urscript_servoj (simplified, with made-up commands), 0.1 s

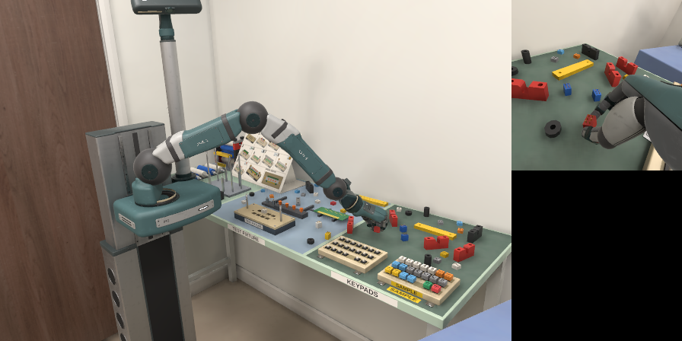R joints -52 61 79 -7 44, 479 599 902, -16 48 -86, 95 32 0, 6, tips 15 32 124, 16 62 125, 6 45 63. Torso joints 711. Base. Camera 1138 -514 1518, -72 62 -30, 67 74 -6
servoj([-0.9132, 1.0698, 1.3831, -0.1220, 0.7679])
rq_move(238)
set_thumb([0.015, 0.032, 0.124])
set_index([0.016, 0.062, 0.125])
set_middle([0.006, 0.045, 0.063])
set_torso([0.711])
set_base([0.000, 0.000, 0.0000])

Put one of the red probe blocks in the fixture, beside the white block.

servoj([-0.9140, 1.0655, 1.4088, -0.1676, 0.7969])
rq_move(255)
set_thumb([0.016, 0.043, 0.121])
set_index([0.017, 0.050, 0.121])
set_base([0.000, 0.000, -0.0003])
